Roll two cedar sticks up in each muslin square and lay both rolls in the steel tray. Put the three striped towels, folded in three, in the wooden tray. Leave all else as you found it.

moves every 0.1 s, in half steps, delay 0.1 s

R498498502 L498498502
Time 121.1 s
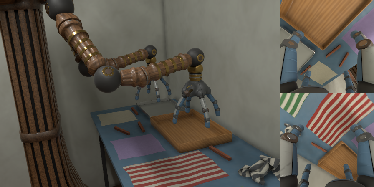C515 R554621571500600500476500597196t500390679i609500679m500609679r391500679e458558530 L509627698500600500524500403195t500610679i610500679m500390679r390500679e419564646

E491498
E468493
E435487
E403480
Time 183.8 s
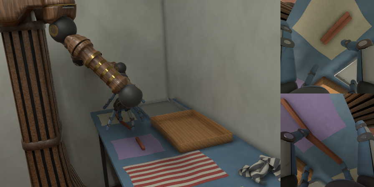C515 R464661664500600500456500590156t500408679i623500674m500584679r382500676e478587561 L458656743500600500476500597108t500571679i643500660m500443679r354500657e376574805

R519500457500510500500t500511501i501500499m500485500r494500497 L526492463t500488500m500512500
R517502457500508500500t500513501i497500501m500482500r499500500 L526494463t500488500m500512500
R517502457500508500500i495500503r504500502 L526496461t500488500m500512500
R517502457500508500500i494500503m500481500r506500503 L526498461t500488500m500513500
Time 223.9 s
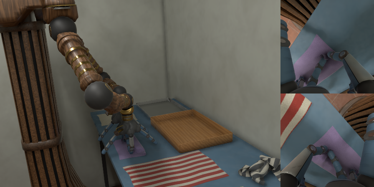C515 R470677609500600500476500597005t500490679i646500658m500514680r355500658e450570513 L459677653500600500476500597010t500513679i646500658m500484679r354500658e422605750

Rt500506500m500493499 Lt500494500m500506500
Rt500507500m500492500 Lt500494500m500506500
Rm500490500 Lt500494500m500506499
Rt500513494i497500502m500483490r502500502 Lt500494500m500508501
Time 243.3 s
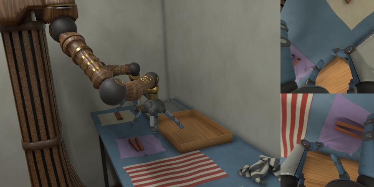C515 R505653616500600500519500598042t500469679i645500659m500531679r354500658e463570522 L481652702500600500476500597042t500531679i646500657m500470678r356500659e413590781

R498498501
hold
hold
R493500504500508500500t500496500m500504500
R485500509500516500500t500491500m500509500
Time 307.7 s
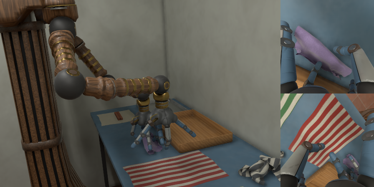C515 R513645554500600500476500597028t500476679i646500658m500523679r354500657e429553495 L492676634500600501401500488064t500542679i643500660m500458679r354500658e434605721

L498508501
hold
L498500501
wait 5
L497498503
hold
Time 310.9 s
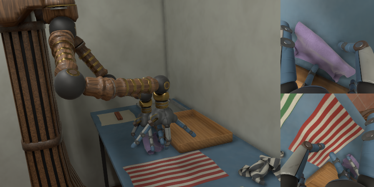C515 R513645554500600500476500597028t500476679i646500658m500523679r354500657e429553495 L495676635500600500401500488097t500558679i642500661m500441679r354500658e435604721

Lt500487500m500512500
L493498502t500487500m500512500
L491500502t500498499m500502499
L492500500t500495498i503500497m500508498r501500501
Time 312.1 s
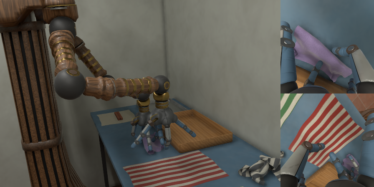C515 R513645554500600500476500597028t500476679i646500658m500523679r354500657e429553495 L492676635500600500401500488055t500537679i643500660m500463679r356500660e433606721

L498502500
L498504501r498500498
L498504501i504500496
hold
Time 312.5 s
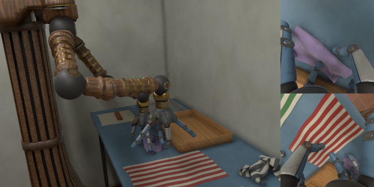C515 R513645554500600500476500597028t500476679i646500658m500523679r354500657e429553495 L492677635500600500401500488056t500538679i643500660m500462679r356500659e433606721

Lr497500497
Li503500497r497500497
hold
Lt500498500m500503500r498500498
Lt500492500m500508500
Lt500488500m500512500
Lt500489500m500511500
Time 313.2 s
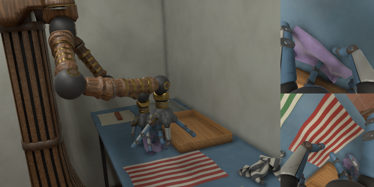C515 R513645554500600500476500597028t500476679i646500658m500523679r354500657e429553495 L492677635500600500401500488046t500532679i642500661m500467679r357500660e433606721

Lt500497499i503500497m500506498r498500498
Lt500493497i500500499m500512495r501500500
Lt500489495i496500503m500517492r505500504
Li494500505r507500505
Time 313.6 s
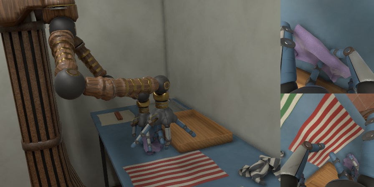C515 R513645554500600500476500597028t500476679i646500658m500523679r354500657e429553495 L492677635500600500401500488034t500527679i637500665m500473679r362500665e433606721

Li495500504r506500504
Li496500503r503500502
Lr499500500
Li497500502r498500499
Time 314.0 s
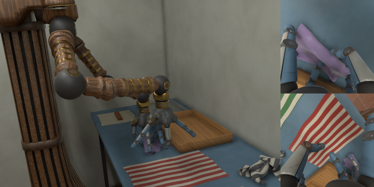C515 R513645554500600500476500597028t500476679i646500658m500523679r354500657e429553495 L492677635500600500401500488034t500527679i632500669m500474679r373500672e433606721

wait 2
Li499500500
Li499500501
L498498501i497500502
L498492501i496500502
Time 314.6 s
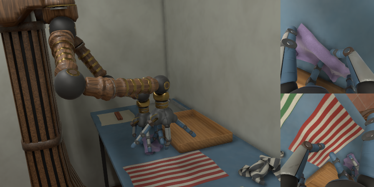C515 R513645554500600500476500597028t500476679i646500658m500523679r354500657e429553495 L492677635500600500401500488034t500527679i629500671m500474679r370500671e433606721

L498484501i499500501r501500500
L498476501i499500500e512492503
L498472501i498500501r501500500e514490503
L498472501i499500500r505500503
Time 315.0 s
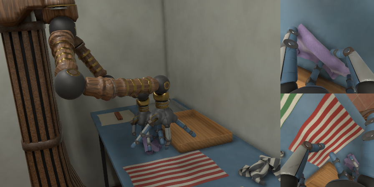C515 R513645554500600500476500597028t500476679i646500658m500523679r354500657e429553495 L492673634500600500401501488034t500527679i625500673m500474679r372500671e434605722

L498474501i497500501r507500504
L498474501
L498472501i495500502
L498472501i495500502r502500501
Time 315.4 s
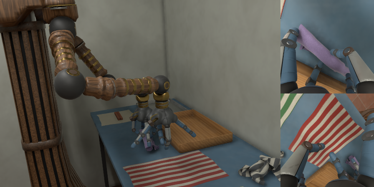C515 R513645554500600500476500597028t500476679i646500658m500523679r354500657e429553495 L492667635500600500401500488034t500527679i622500674m500474679r378500675e435604722

L498476501i495500502r502500501
L500482502
L500486502i498500501r502500501
L498492501
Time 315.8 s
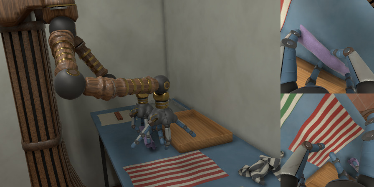C515 R513645554500600500476500597028t500476679i646500658m500523679r354500657e429553495 L492663635500600500401500488034t500527679i617500676m500474679r380500676e436604722

hold
hold
Lr501500500
hold
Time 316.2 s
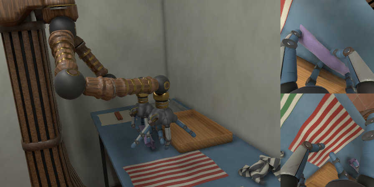C515 R513645554500600500476500597028t500476679i646500658m500523679r354500657e429553495 L492662635500600500401500488034t500527679i616500677m500474679r381500676e436604722

Lr501500500
Lr502500501
hold
hold
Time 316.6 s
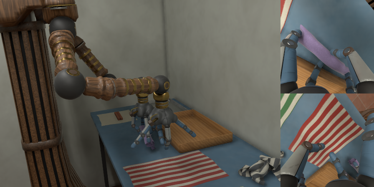C515 R513645554500600500476500597028t500476679i646500658m500523679r354500657e429553495 L492662635500600500401500488034t500527679i616500677m500474679r383500677e436604722

Lr501500500
L497492505
L495480513
L494468523e504496517
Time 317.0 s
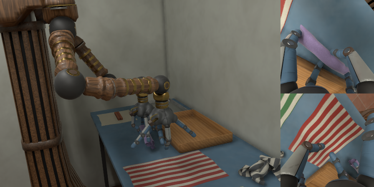C515 R513645554500600500476500597028t500476679i646500658m500523679r354500657e429553495 L492660636500600500401500488034t500527679i616500677m500474679r385500677e436604723

L493454535
L490450547
L490460557
L492474566500498502500
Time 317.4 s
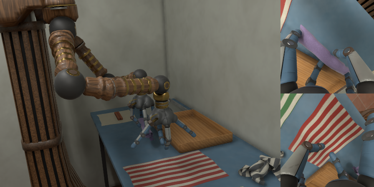C515 R513645554500600500476500597028t500476679i646500658m500523679r354500657e429553495 L490651646501600500401501488034t500527679i616500677m500474679r384500677e432605730

L493488568e476506537
L493496570502498500500e476504539
L494498573502498500500e484496550
L494496573501498502500e500482566
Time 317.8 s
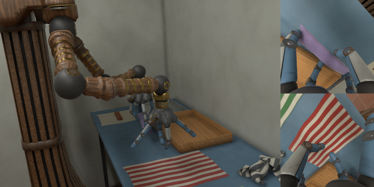C515 R513645554500600500476500597028t500476679i646500658m500523679r354500657e429553495 L489649663501600499401501486034t500527679i616500677m500474679r384500677e426606740

L494496573501498502500e509468579
L494498573e512460583
L494498573501498502500e514452586
L492496572500496502500e513446588
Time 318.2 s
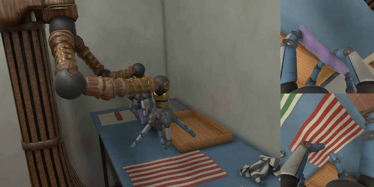C515 R513645554500600500476500597028t500476679i646500658m500523679r354500657e429553495 L488649677501600500401501485034t500527679i616500677m500474679r384500677e426598759

L494496573e508446582
L494496573500498502500e492462566
L494496573e475478550
L494496573500498500500e467486541
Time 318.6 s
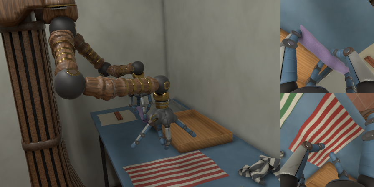C515 R513645554500600500476500597028t500476679i646500658m500523679r354500657e429553495 L488648693500600500401500483034t500527679i616500677m500474679r384500677e423590775

L492496572502496500500e468488539
L492496572e468486537
L497496571500498502500e469484535
L499498572500498502500e469484534
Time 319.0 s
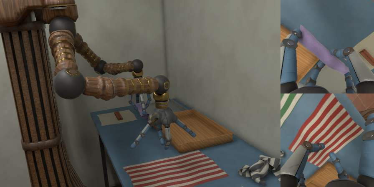C515 R513645554500600500476500597028t500476679i646500658m500523679r354500657e429553495 L487648709500600500402500481034t500527679i616500677m500474679r384500677e415587784

L501500572e471484532
L503498571502498500500e474482531
L507498572502496500500e477482527
L509500570e479482526
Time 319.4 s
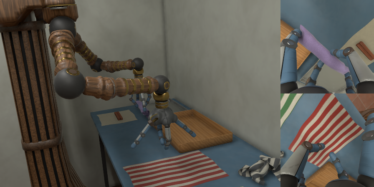C515 R513645554500600500476500597028t500476679i646500658m500523679r354500657e429553495 L488648725500600500402500479034t500527679i616500677m500474679r384500677e408583791

L514502569500498500500e482484524
L516502570e485484521
L518504568500496500500e489484518
L521504567e494484517
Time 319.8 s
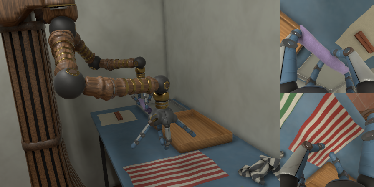C515 R513645554500600500476500597028t500476679i646500658m500523679r354500657e429553495 L492649740499600500403499478034t500527679i616500677m500474679r384500677e404580796

L521504567500498498500e496484516
L522504567
L522504567500498498500
L523504565
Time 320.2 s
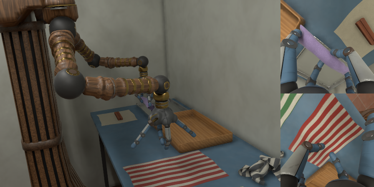C515 R513645554500600500476500597028t500476679i646500658m500523679r354500657e429553495 L497650755500600500403500476034t500527679i616500677m500474679r384500677e402576799

L523502565502498500500
L521504565502496500500
L523504565e504496501
L523504565500498498500e506498500
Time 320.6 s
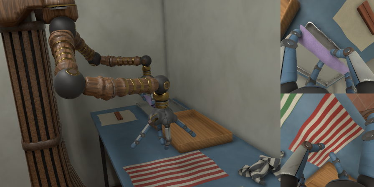C515 R513645554500600500476500597028t500476679i646500658m500523679r354500657e429553495 L503651770499600500403499474034t500527679i616500677m500474679r384500677e403574800

L525506566500498498500e514492501
L529516557e523490499
L535532540e533496490
L535538523e539502483
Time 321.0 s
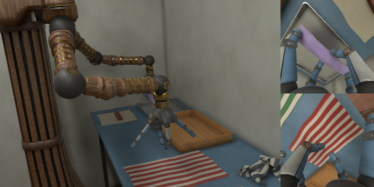C515 R513645554500600500476500597028t500476679i646500658m500523679r354500657e429553495 L510656782499600500404499474034t500527679i616500677m500474679r384500677e408573799

R498498500500498500500 L528532513e533504483
L517522504e521504489
hold
hold
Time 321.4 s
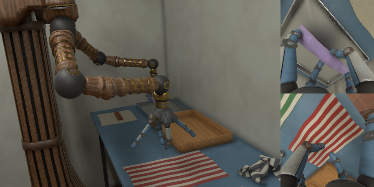C515 R513645554500600500475500597028t500476679i646500658m500523679r354500657e429553495 L515661784500600500404500474034t500527679i616500677m500474679r384500677e413573797

hold
hold
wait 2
L498500500
L498500500
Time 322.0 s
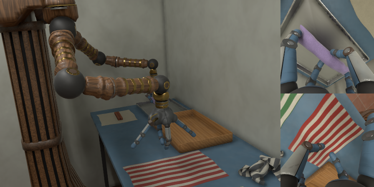C515 R513645554500600500475500597028t500476679i646500658m500523679r354500657e429553495 L515661783500600500404500474034t500527679i616500677m500474679r384500677e412574797

hold
hold
L502500500
L506504501
L507508504
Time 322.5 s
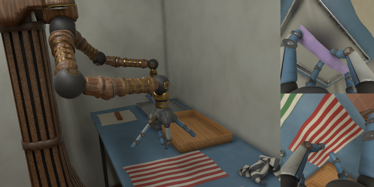C515 R513645554500600500475500597028t500476679i646500658m500523679r354500657e429553495 L515662783500600500404500474034t500527679i616500677m500474679r384500677e413574797

L509510504
L512510503
L513510505
L513510505
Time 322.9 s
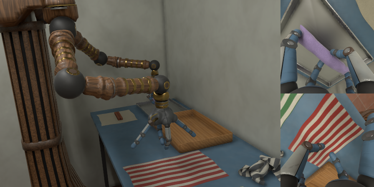C515 R513645554500600500475500597028t500476679i646500658m500523679r354500657e429553495 L518664784500600500404500474034t500527679i616500677m500474679r384500677e417574795

L512510503
L511508505
L513508505
L513510505
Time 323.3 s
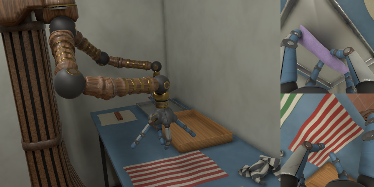C515 R513645554500600500475500597028t500476679i646500658m500523679r354500657e429553495 L522667785500600500404500474034t500527679i616500677m500474679r384500677e420574793

L514510503
L514508503
L511508505
L511508505
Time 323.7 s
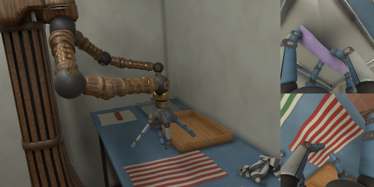C515 R513645554500600500475500597028t500476679i646500658m500523679r354500657e429553495 L525669786500600500404500474034t500527679i616500677m500474679r384500677e424574791

L514510503
L513510505
L513508505
L513506505
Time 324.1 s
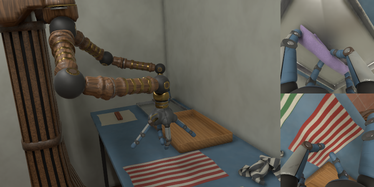C515 R513645554500600500475500597028t500476679i646500658m500523679r354500657e429553495 L528672787500600500404500474034t500527679i616500677m500474679r384500677e428573789

L513506505
L516506504e528490486
L515506506e528488486
L515504506
